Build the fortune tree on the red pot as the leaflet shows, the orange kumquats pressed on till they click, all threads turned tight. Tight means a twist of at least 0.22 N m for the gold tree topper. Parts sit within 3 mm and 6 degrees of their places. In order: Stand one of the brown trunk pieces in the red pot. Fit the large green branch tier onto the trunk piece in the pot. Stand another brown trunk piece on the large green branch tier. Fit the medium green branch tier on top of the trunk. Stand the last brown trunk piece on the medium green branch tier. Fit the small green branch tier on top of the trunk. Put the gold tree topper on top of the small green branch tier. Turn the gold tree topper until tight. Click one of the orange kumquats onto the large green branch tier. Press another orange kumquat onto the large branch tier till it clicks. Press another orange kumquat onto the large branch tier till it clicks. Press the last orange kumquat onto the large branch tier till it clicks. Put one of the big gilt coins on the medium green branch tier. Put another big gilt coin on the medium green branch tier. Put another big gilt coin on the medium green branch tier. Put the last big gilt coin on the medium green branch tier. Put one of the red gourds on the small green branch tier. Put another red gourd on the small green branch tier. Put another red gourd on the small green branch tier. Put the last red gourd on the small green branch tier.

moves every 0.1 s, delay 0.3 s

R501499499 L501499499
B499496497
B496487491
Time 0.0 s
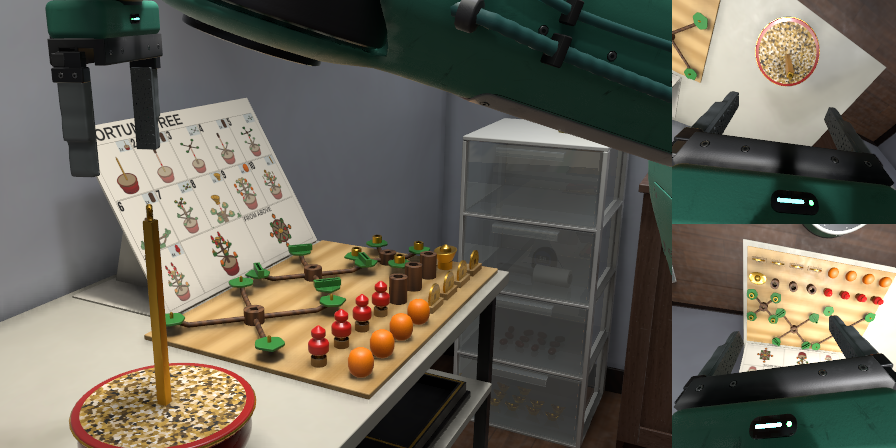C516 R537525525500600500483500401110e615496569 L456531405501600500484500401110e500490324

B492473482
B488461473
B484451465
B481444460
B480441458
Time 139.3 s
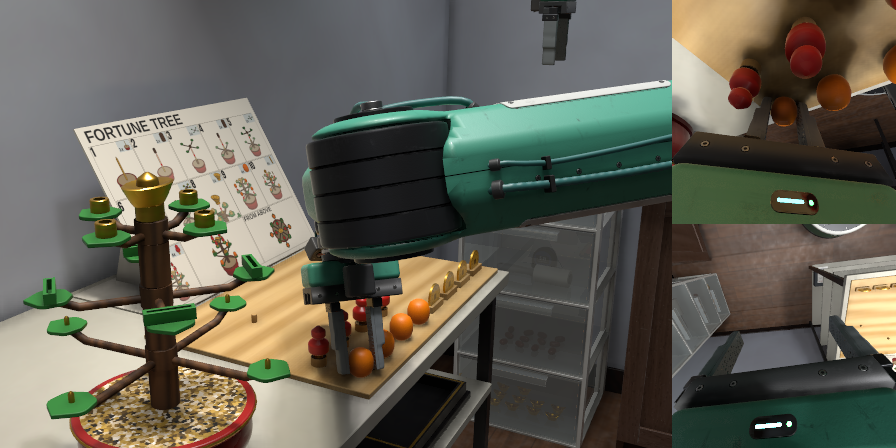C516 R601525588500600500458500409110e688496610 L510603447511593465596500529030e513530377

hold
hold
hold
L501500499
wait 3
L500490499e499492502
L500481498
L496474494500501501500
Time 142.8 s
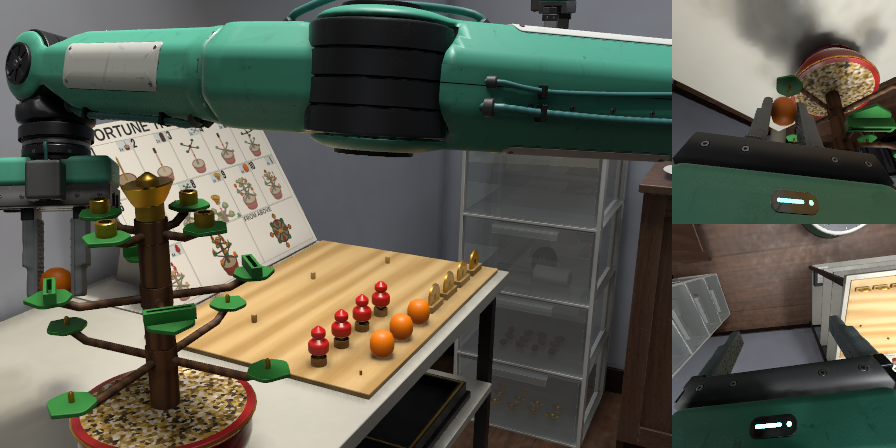C516 R601525588500600500458500409110e688496610 L436566413504593463600500509029e512511381

hold
L502501501
L504504502
L504506502
L502506501
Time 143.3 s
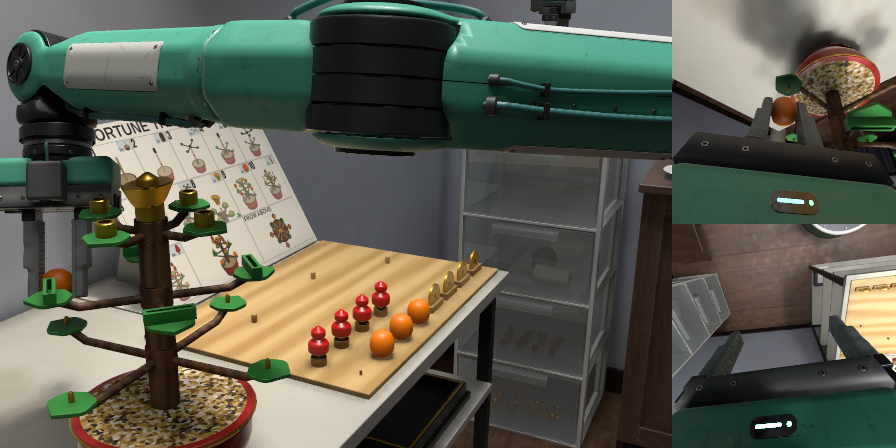C516 R601525588500600500458500409110e688495611 L437566412504593463600500509029e512511380

L501506500
L501507499
L501507499
L501507499
L501508499
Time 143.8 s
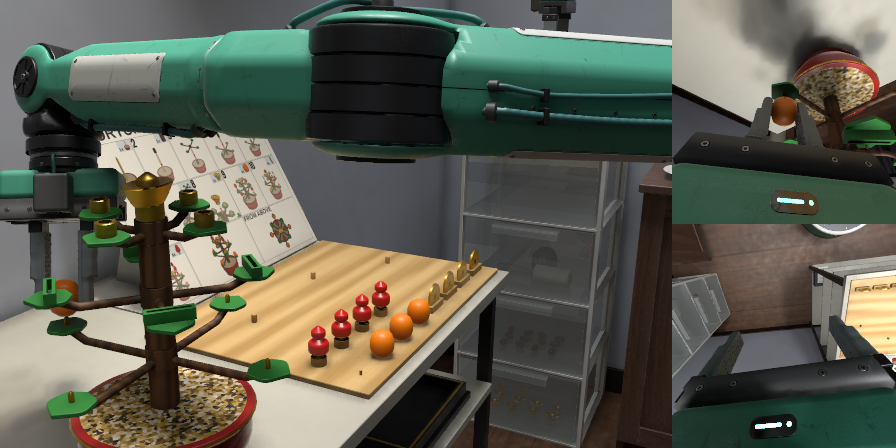C516 R601525588500600500458500409110e688495611 L438569413504593463600500509029e512513380

L501509499
L501510499
hold
L501504499
L501499499
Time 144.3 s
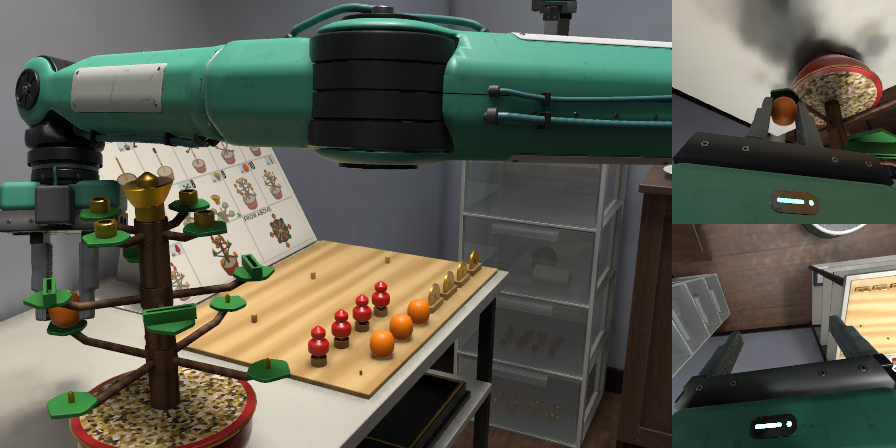C516 R601525588500600500458500409110e688495611 L438572413503593463600500509029e512514380

L501497499
L501496499
hold
hold
hold
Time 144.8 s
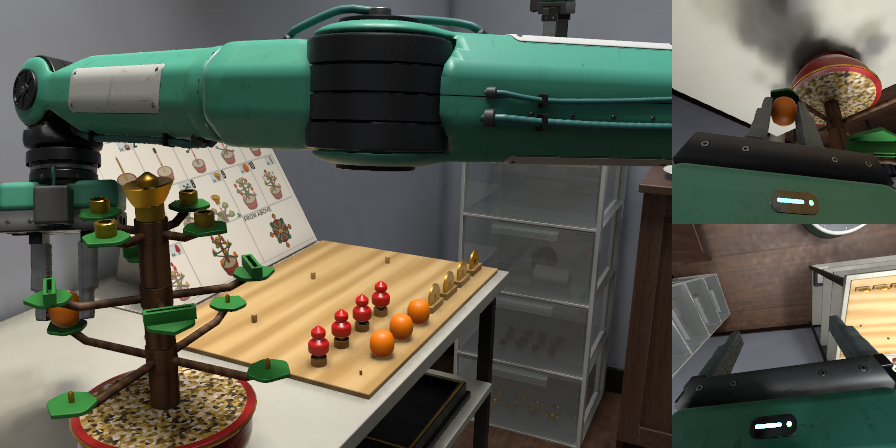C516 R601525588500600500458500409110e688495611 L438572413504593463600499509029e512514380

L501496500499500501519
hold
hold
L501500499500500500500
L501500499
hold
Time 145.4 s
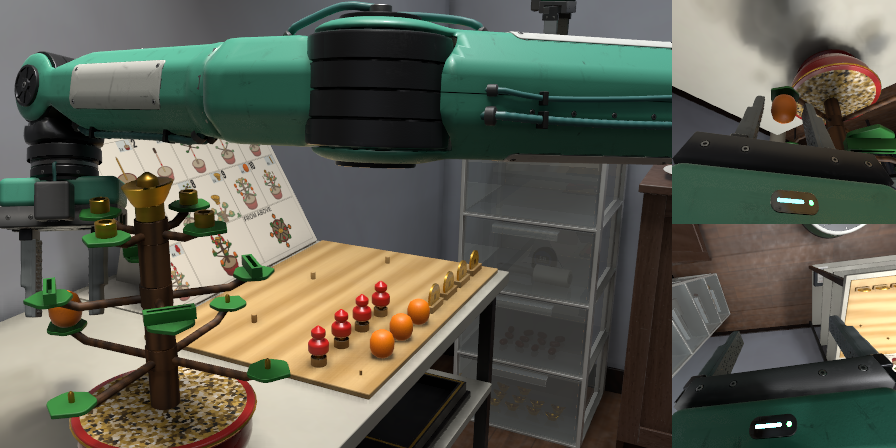C516 R601525588500600500458500409110e688495611 L438571413504593463600500509048e512513380

hold
hold
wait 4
L500501509
L499503518500501500500
L499504527500502500500
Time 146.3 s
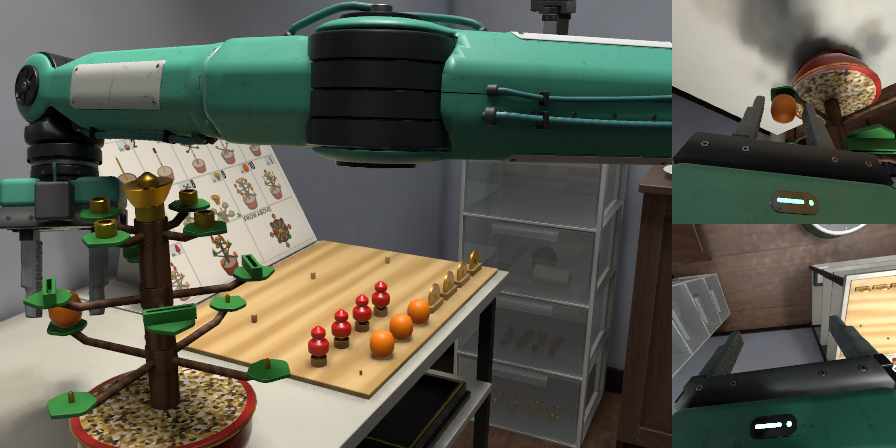C516 R601525588500600500458500409110e688495611 L438571413504593463600500509048e512513380

L501505530500503500500
L509507536500504500500
L517508538500506500500
L530508534500508500500
L540508527501509500500
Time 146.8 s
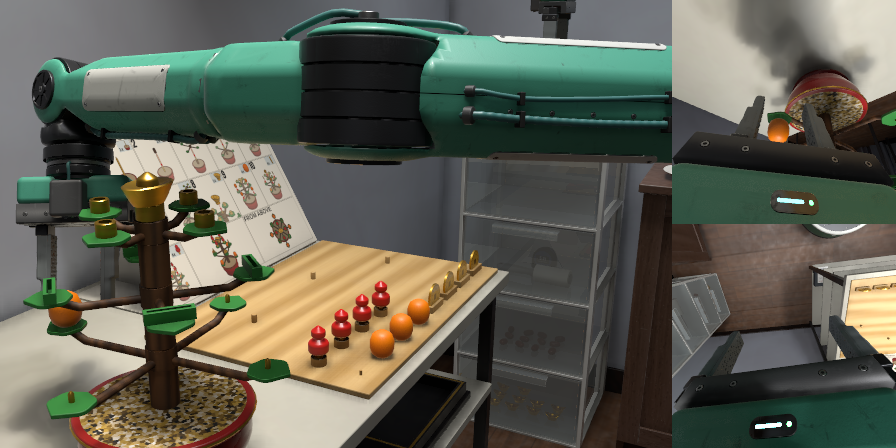C516 R601525588500600500458500409110e688495611 L437573426503593463600500506048e510515388

L547508520501509500500
L551507518500509500500
L552506516500509500500
L552506515500509500496
L553505513500510499500
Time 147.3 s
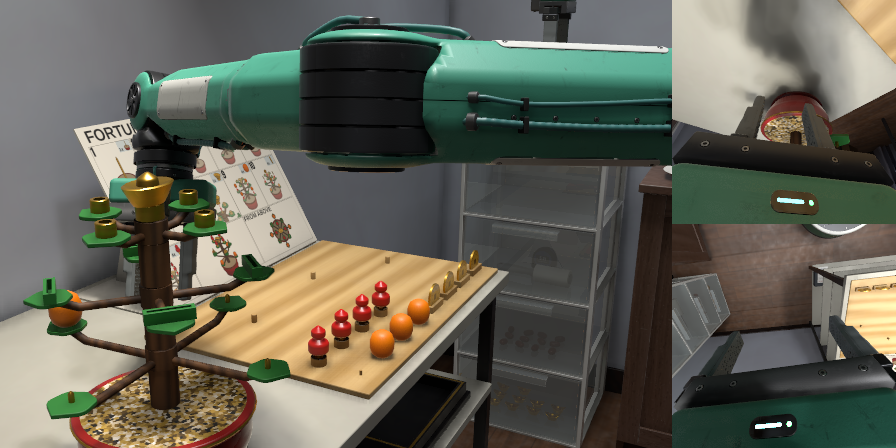C516 R601525588500600500458500409110e688495611 L453577441497593463600500492048e510516386

L553505511500510499500e502498493
L553504510501509499500
L553504511500509499500
L552505511500509499500
L550508511500509500500
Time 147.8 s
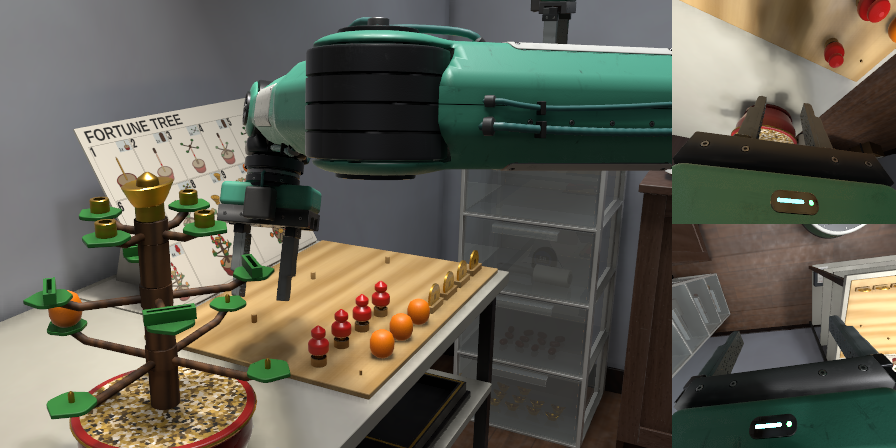C516 R601525588500600500458500409110e688496610 L483581449489593464596500473044e512516380

L544510510500508500500
L537512509500507499500
L528514509500505499500
L521515509500504500500
L514512507501503500500
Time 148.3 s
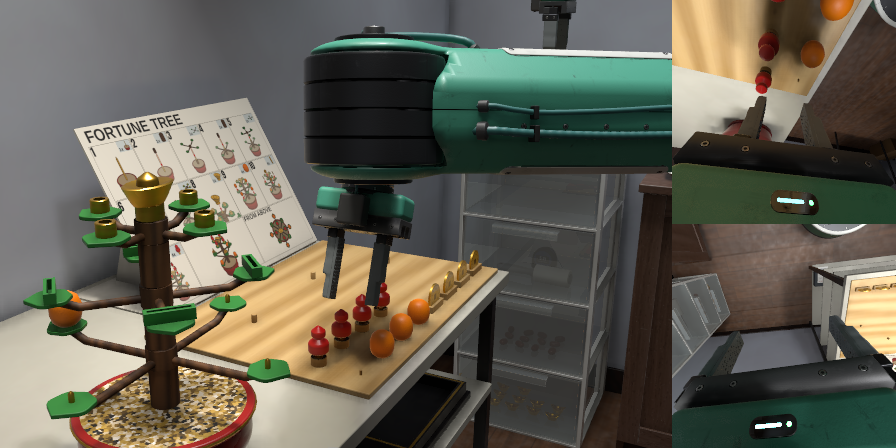C516 R601525588500600500458500409110e688496610 L509585456484593466591500458044e511517383

L509509505501502499500
L504504502
hold
hold
hold
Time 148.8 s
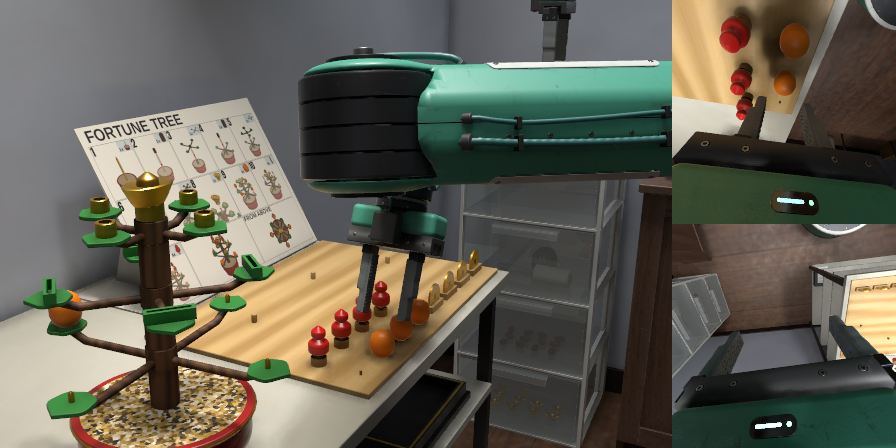C516 R601525588500600500458500409110e688496610 L517592460483593467588500452044e510521388

hold
L500500498
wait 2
L500499499
hold
L500502499
L500517500500500501500
L499531500499500501500
L500528500
